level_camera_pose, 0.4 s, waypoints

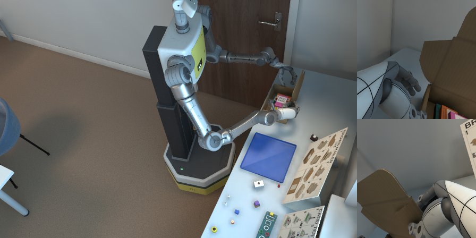R 408 1650 1282, 34 42 84, 93 0 -38, 5, tips 16 35 133, 25 56 135, 7 57 134, -11 55 132. L 431 1720 1502, 6 70 -71, -99 -4 -13, 40, tips 14 -23 134, 25 -79 135, 7 -78 135, -11 -79 131. Base. Camera 2587, -12 79 60, 99 15 0
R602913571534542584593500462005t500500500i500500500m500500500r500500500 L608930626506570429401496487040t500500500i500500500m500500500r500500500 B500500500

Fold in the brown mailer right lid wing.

R600912568525542587596500473009t500498500i500501500m500501499r500500499 L607933626507571430401498488043t499503501m500500501
